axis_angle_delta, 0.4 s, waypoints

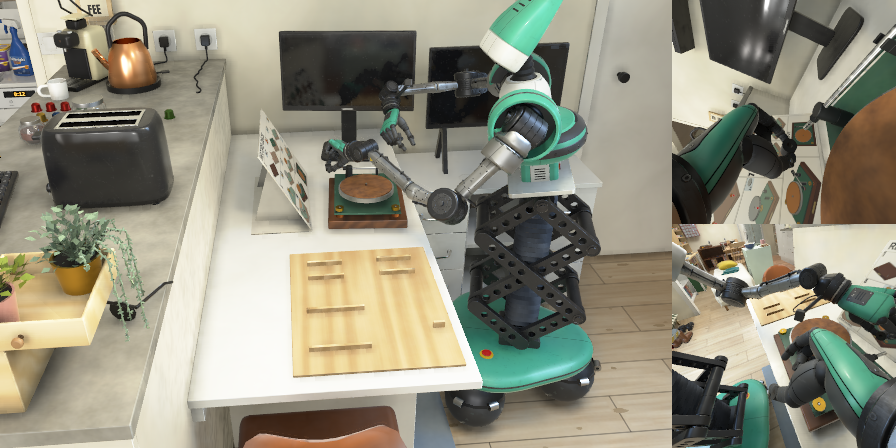R 402 -93 182, -62 30 -72, 40 92 3, 26, tips 15 18 124, 15 76 125, 6 43 74, -10 40 66, -21 39 60. L 652 -5 126, 62 -12 -77, -30 87 -38, 9, tips 15 -30 124, 16 -62 125, 6 -45 63, -10 -42 56, -22 -42 51. Base. Camera 199 1944 1034, 19 -85 -49, -98 -21 -2

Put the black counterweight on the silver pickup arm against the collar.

right position: 0.0 0.0 0.0; rotation: -0.10 -0.02 -0.99 0.9; gripper: 2.6; thumb: 0.0 0.0 0.0; index: 0.0 0.0 0.0; middle: 0.0 0.0 -0.1; ring: 0.0 0.0 0.0; little: -0.1 0.0 -0.1
left position: 1.3 -3.1 -2.0; rotation: 0.56 -0.69 -0.46 12.5; gripper: 0.0; thumb: 0.2 -1.8 -0.6; index: 0.3 1.7 -0.7; middle: 0.0 0.0 0.0; ring: 0.0 0.1 0.1; little: 0.0 0.0 0.0
base: 0.0 -0.1 0.0
